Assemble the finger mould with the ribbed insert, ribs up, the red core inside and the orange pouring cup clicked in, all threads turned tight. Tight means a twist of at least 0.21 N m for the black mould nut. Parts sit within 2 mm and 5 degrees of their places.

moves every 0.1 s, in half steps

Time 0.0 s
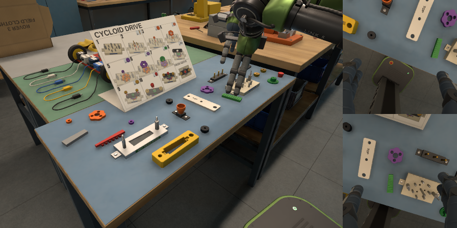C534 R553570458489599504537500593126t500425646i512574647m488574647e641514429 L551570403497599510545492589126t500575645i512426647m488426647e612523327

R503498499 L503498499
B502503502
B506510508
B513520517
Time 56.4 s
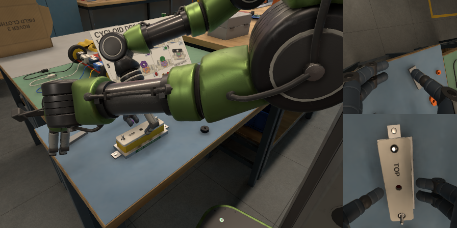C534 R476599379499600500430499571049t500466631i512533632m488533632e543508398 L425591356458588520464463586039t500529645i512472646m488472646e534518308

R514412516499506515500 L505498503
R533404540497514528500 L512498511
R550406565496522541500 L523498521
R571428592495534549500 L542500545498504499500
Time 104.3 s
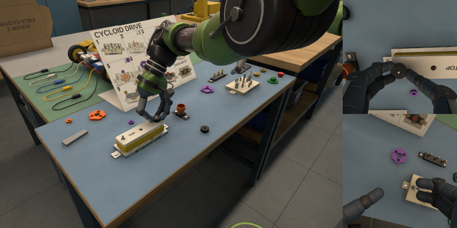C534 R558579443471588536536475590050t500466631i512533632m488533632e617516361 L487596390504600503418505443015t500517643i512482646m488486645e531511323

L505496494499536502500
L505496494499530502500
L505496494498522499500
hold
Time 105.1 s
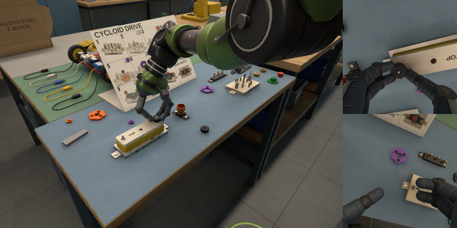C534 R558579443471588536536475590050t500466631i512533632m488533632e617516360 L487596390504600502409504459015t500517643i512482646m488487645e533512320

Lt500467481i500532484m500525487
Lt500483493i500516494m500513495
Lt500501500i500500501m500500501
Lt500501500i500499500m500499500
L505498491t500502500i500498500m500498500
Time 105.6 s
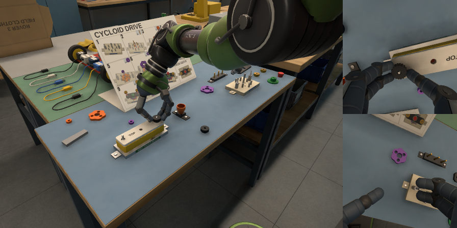C534 R558579443471588536536475590050t500466631i512533632m488533632e617516360 L487596390504600502409504459021t500520644i512481647m488483647e533512320

Lt500502500i500496500m500498499
Lt500508500i500492500m500491499
Lt500510501m500489500
Lt500507501m500490500
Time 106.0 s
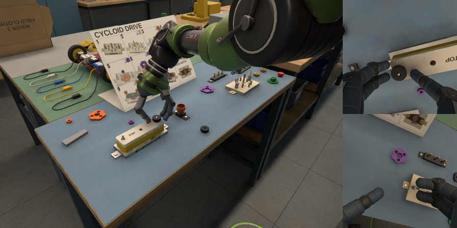C534 R558579443471588536536475590050t500466631i512533632m488533632e617517361 L487596389504600502409504460037t500528645i512474647m488474646e533512320

Lt500502501m500496500
Li500499500
Li500499500m500501500
hold
L501490498
L501476498t500501500
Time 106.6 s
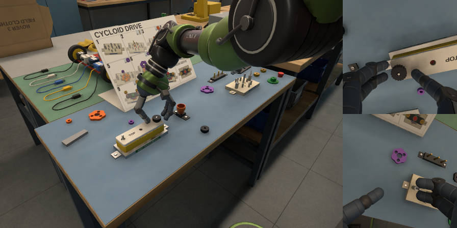C534 R558579443471588536536475590050t500466631i512533632m488533632e617517361 L487596389504600502409504460039t500529645i512472647m488472646e533512320

L510462498504488502500
L522454498506470505500
L533458497510448507500
L539470498511430506500
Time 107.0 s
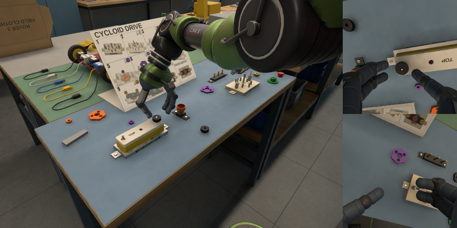C534 R558579443471588536536475590050t500466631i512533632m488533632e617517361 L490590389501600505415504448040t500529645i512472647m488472646e535514317

L539480498514418503500
L538490497515414501500
L538492497516412499500
L538496497518414496500
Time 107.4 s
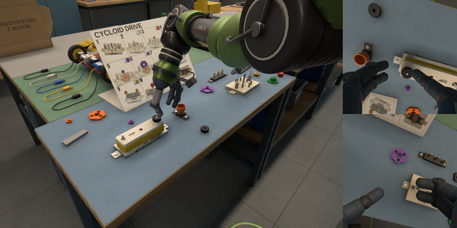C534 R558579443471588536536475590050t500466631i512533632m488533632e617517361 L496587389496599513447509416040t500529645i512472647m488472646e536514317

L538496497519414494500
L538496497520414492500
L539496495520412488500
L538496497521412486500
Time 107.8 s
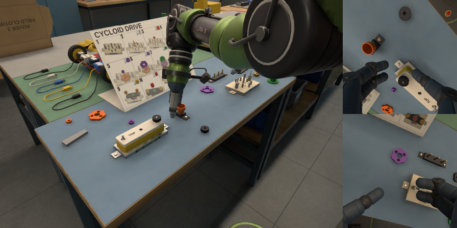C534 R558579443471588536536475590050t500466631i512533632m488533632e617517361 L502587389491597521493520402040t500529645i512472647m488472646e537515315

L536498496518414482500
L538500497516414479500
L538500497512414477500
L537500499511414474500
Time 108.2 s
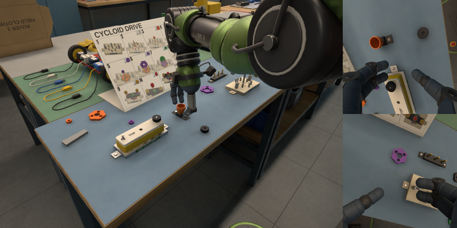C534 R558579443471588536536475590050t500466631i512533632m488533632e617517361 L508587389490596525542527413040t500529645i512472647m488472646e537516311

L550504499504420475500
L570510501492430476500
L582530503477448479500
L586554504465470484500
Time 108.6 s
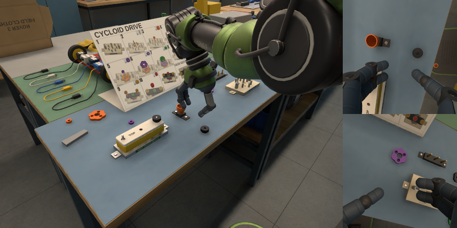C534 R558579443471588537536475590050t500466631i512533632m488533632e617517361 L518589389493598519576517438040t500529645i512472647m488472646e538516310

L566566503466486491500
L543562500475496496500
L519544499488500498500
hold
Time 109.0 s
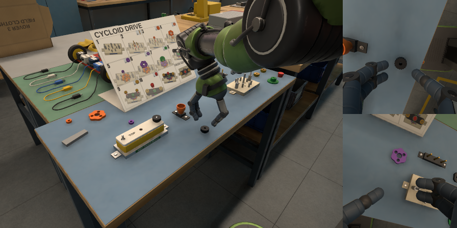C534 R558579443471588536536475590050t500466631i512533632m488533632e617517361 L526599389496600503580505441040t500529645i512472647m488472646e537513320

L502508496
hold
hold
hold
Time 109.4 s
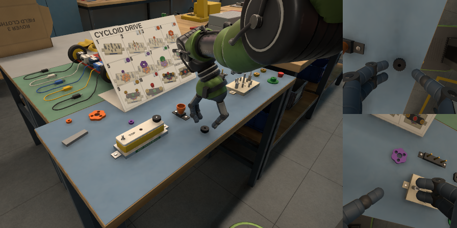C534 R558579443471588536536475590050t500466631i512533632m488533632e617517361 L526600389496600503580504440040t500529645i512472647m488472646e537513321

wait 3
L501498498
hold
hold
L500506500
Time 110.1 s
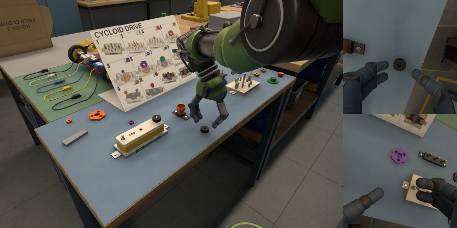C534 R558579443471588536536475590050t500466631i512533632m488533632e617517361 L526600389497600503580504440040t500529645i512472647m488472646e537513321

L500514500
L500526500
L501534498
L501534498
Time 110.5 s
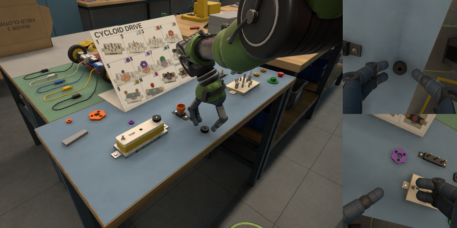C534 R558579443471588536536475590050t500466631i512533632m488533632e617517361 L526604390496600503580504440040t500529645i512472647m488472646e536512323

L501528498
L501516498
hold
hold
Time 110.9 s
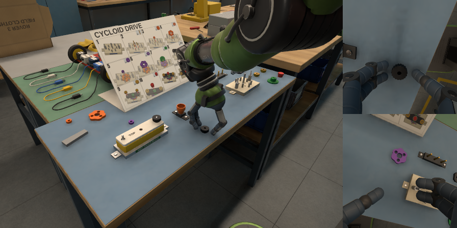C534 R558579443471588536536475590050t500466631i512533632m488533632e617517361 L526607390496600503580504440040t500529645i512472647m488472646e535511325

hold
Lt500496500i500504500m500503500
Li500505500m500504500
Lt500496500i500505500
Lt500496500i500505500m500504500
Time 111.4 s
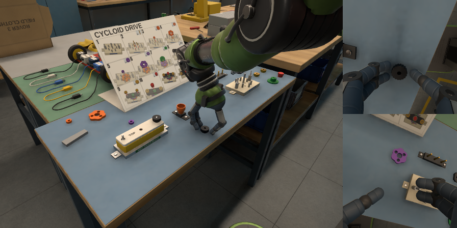C534 R558579443471588536536475590050t500466631i512533632m488533632e617517361 L526607390496600503580504440032t500525645i512477647m488476646e535511325

Lt500496500i500505500m500504500
Lt500496500i500505500
Lt500496500i500505500m500504500
Lt500496500i500505500
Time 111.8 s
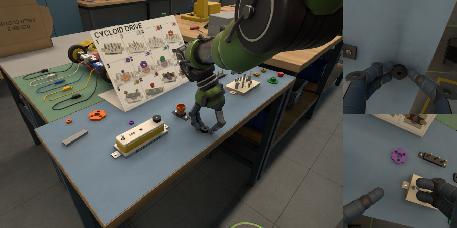C534 R558579443471588536536475590050t500466631i512533632m488533632e617517361 L526607389496600503580504440023t500521645i512482647m488480646e535511325

Lt500496500i500505500m500504501
Lt500501500i500500499m500504501
Li500500499m500504500
Lt500496499i500504499m500501499
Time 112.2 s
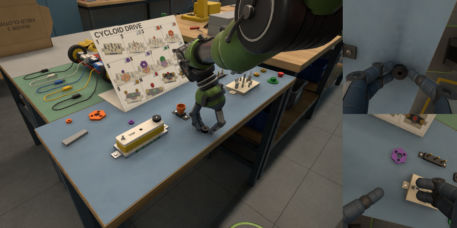C534 R558579443471588536536475590050t500466631i512533632m488533632e617517361 L526607389496600503580504440022t500522646i512482646m488483647e536511325

Lt500490497i500508498m500503498
Lt500488497i500509498m500505498
Lt500490497m500506498
Li500509497
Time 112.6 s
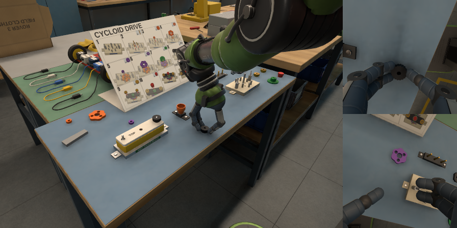C534 R558579443471588536536475590050t500466631i512533632m488533632e617517361 L526607389497600503580504440019t500519645i512483647m488482646e535511325

Lm500507498
hold
hold
L499486497500498500500
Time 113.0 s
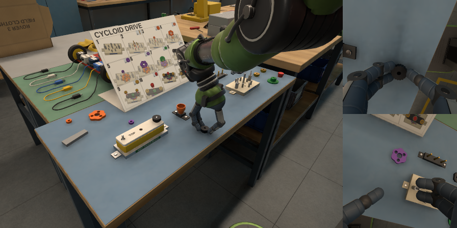C534 R558579443471588536536475590050t500466631i512533632m488533632e617517361 L526607389496600503580504440019t500519645i512483647m488483646e535511325

L497470496500494500500
L482450491500478500500
L465438486500460500500
L450442478501440498500
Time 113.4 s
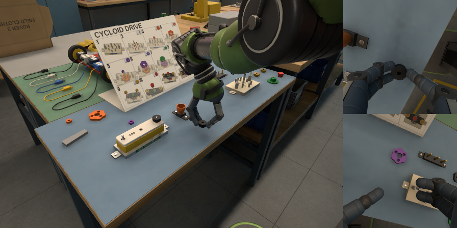C534 R558579443471588536536475590050t500466631i512533632m488533632e617517361 L523600389496600502588504452019t500519645i512483647m488483646e536513320

L444454477502426496500i500510497
L445470476502418496500t500490496i500511496
L444480477499414497500
L444486477499412497500t500490497
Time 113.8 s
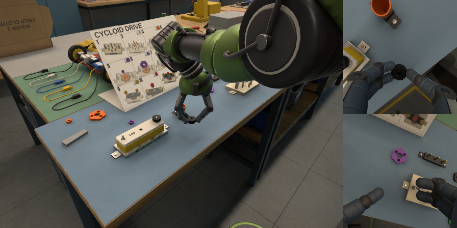C534 R558579443471588536536475590050t500466631i512533632m488533632e617517361 L514595385497600501600503495019t500519645i512483647m488482646e535515312

L444488477501412498500
L444490477501412498500
L446492478500414500500m500508497
L444494477500414500500
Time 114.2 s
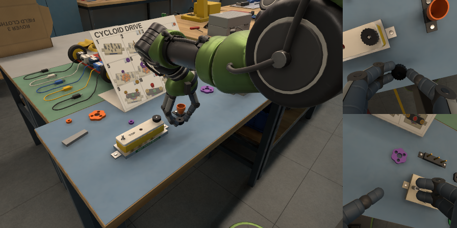C534 R558579443471588536536475590050t500466631i512533632m488533632e617517361 L504593382498600500590502544019t500519645i512484647m488483646e535517305

L444494477500412500500t500489496i500511496
L445494476500412500500
L444494477500412500500
L446494478500414500500
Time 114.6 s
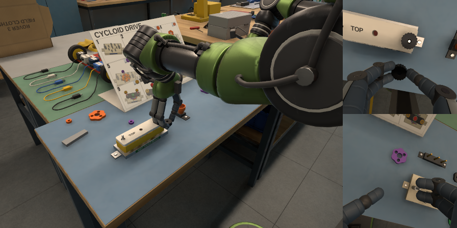C534 R558579443471588536536475590050t500466631i512533632m488533632e617517361 L495592379499600498558502581019t500519645i512484647m488483646e537518300

L444494477499414502500
L444494477499414502500
L446496478499412502500
L446494478499412502500
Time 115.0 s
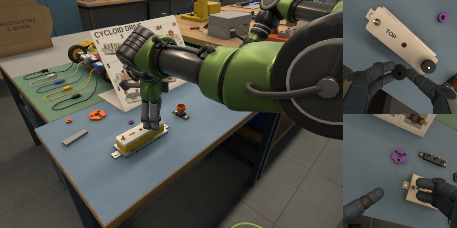C534 R558579443471588536536475590050t500466631i512533632m488533632e617517361 L486592376500600497513503599019t500519645i512484647m488483646e539518296

L446494478499412502500i500512496
L444494477499414502500t500488495m500508497
L440494477498414504500
L431494473498420504500t500488496
